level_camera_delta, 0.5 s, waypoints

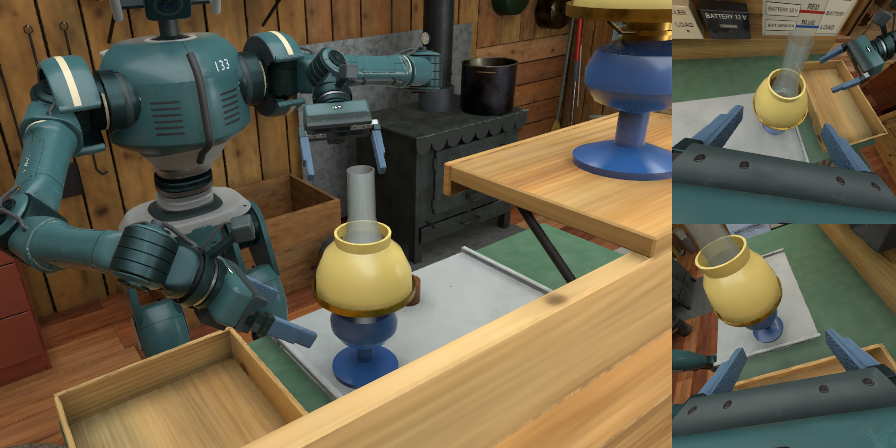R -85 426 634, 67 64 37, 48 0 -87, 110. L 3 317 893, 13 64 -76, -99 0 -17, 108. Base. Camera 642, -2 42 91, 100 4 0

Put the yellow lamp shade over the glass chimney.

R500500500 L498498511500501499500 B500500500
